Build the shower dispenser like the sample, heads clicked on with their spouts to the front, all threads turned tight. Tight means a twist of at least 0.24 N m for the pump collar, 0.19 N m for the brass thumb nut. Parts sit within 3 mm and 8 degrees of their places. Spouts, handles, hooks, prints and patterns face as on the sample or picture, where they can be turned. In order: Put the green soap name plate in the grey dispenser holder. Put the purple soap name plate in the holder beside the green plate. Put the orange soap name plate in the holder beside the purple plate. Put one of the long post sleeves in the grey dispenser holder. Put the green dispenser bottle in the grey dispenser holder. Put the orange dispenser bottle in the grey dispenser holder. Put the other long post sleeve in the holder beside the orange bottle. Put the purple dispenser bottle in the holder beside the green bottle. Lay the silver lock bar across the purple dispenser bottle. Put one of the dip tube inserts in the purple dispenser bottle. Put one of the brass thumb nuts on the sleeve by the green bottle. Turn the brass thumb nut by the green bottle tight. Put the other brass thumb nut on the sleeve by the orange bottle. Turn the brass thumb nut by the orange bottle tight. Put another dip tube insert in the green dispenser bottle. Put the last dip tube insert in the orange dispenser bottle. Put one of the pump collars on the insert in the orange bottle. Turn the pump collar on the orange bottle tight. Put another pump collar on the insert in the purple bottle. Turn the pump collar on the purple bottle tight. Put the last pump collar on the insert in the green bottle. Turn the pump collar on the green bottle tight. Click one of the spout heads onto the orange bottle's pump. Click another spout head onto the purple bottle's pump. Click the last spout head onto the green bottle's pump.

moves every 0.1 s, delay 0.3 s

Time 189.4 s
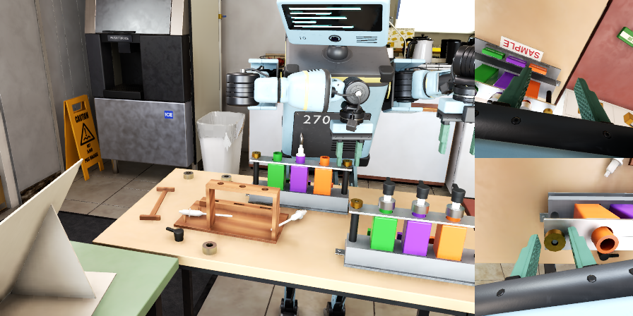C521 R578613535499600499401499488040e502560544 L632588491500600500599500488062e686549543

R500500500500500500483
hold
hold
hold
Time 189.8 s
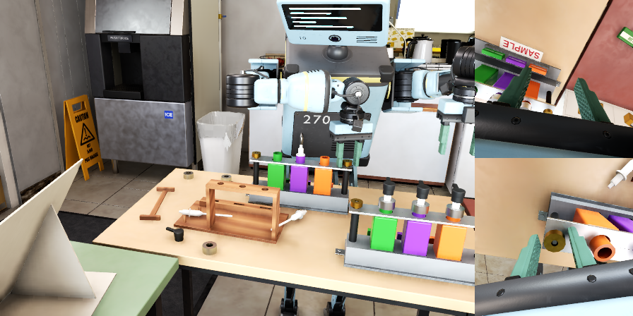C521 R578613535500600499401499485040e502560544 L632588491500600501599500488062e686549543

hold
R501500500500500500495
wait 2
R501500500500523499500
R501500500500545499500e499494501
R501500500500554499500
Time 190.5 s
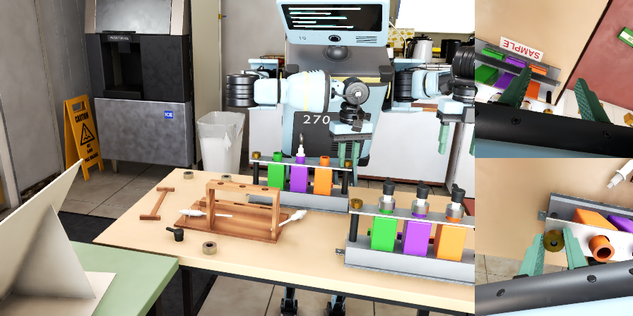C521 R578613535499600499401499484027e502560544 L632588491500600501599500488062e686549543

R501500500500554499500
R501500500500554499500e499494501
R501500500500554499500
R501500500500555499500
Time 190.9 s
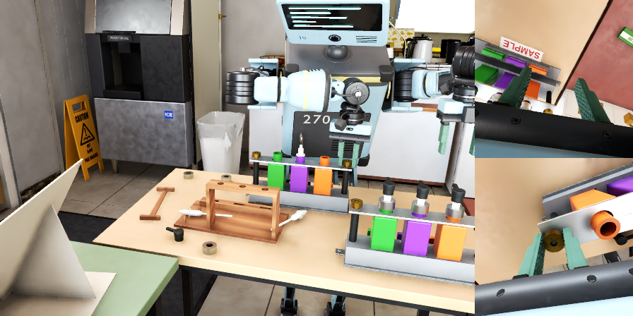C521 R578613535499600499416500554027e502558545 L632588491500600500599500488062e686549543

R501500500500555499500e499494501
R501500500500554499500
R501500500500555499500
R501500500500555499500e500491502
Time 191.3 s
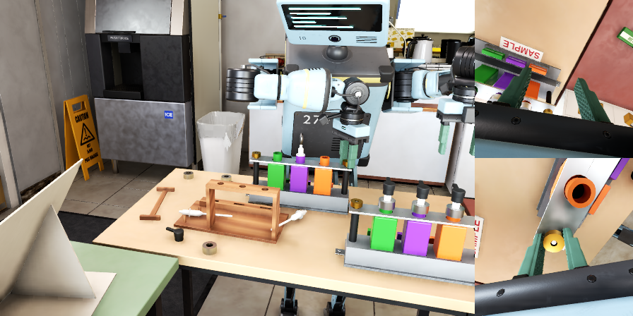C521 R578613535499600499481500598027e502555545 L632588491500600501599500488062e686549543

R501500500499554499500
R501500500499554500500
R501500500500554500500e502494501
R501500500500555500500
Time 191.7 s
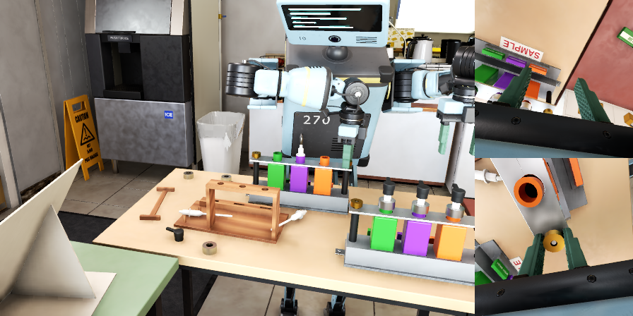C521 R578613535499600499558501581027e502552546 L632588491500600500599500488062e686549543

R501500499500555500500e502491502
R501500499500555500500
R501500499500552500500e502488503
R501500499500534500500
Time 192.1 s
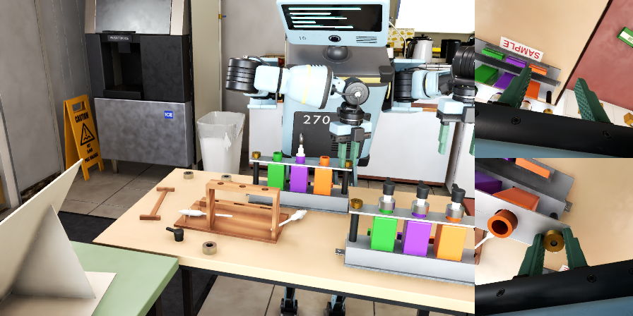C521 R578613535499600499599501515027e503549546 L632588491500600501599500488062e686550543

hold
hold
hold
R501500500500518500500
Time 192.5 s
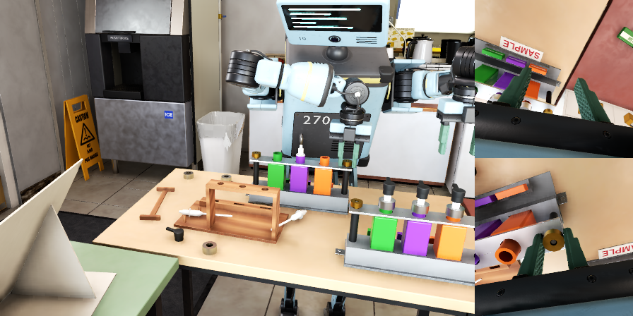C521 R578613535499600499594501467027e504545547 L632588491500600501599500488062e686550543

R501500500500533500500
R501500500500525500500
hold
R502500501500503499500
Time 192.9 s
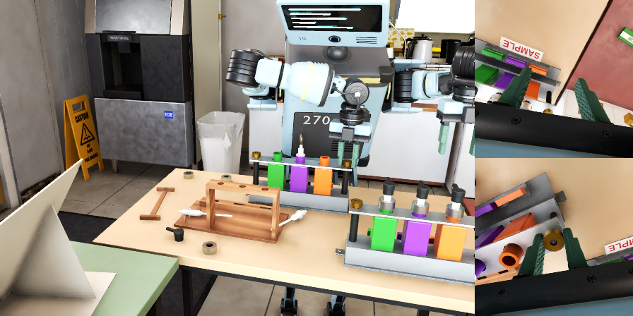C521 R578613535499600499584500445026e504544547 L632588491500600501599500488062e686550543

hold
hold
R502500501500502499514
hold
hold
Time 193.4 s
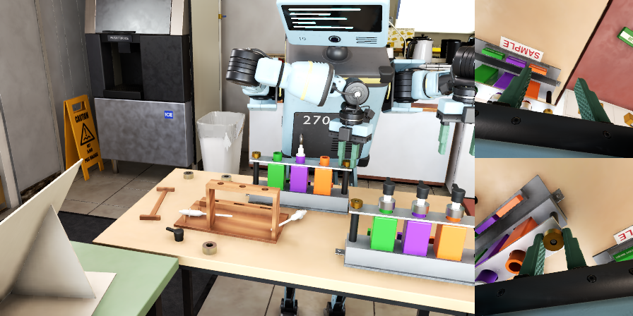C521 R578613534499600499580500440026e504544547 L632588491500600501599500488062e686550543

hold
hold
hold
hold
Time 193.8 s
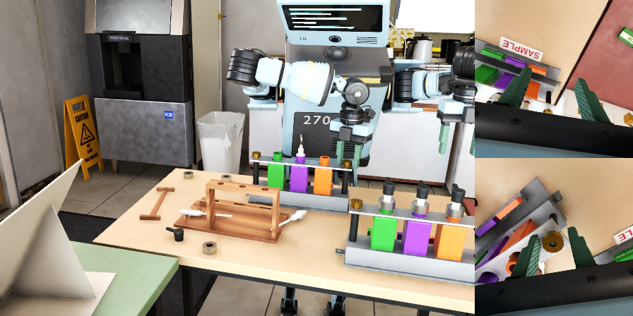C521 R578613535500600499579500438040e504544547 L632588491500600501599500488062e686550543

R500495500
R499489500
R497483500500497500500
R493480499499494498500
R483483497499490496500
